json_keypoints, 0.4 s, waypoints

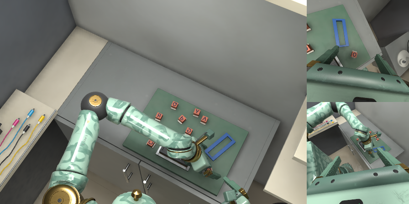R 335 -77 391, 30 70 -65, 94 -32 10, 110. L 501 -1 114, 33 -42 -85, -56 -81 18, 110. Base. Camera 72 -129 1470, 33 28 -90, 59 -81 -4
{"right": {"points": [298.2, -160.3, 469.4, 273.4, -56.2, 384.8, 395.9, -97.6, 397.7]}, "left": {"points": [461.5, 48.9, 215.4, 464.3, -53.5, 125.3, 537.7, 51.3, 102.3]}, "base": [0.0, 0.0, 0.000]}

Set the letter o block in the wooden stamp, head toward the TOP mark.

{"right": {"points": [298.1, -160.3, 469.3, 273.3, -56.2, 384.7, 395.9, -97.6, 397.7]}, "left": {"points": [455.1, 34.3, 193.8, 459.5, -53.8, 89.6, 542.6, 46.2, 89.7]}, "base": [0.0, 0.1, 0.000]}
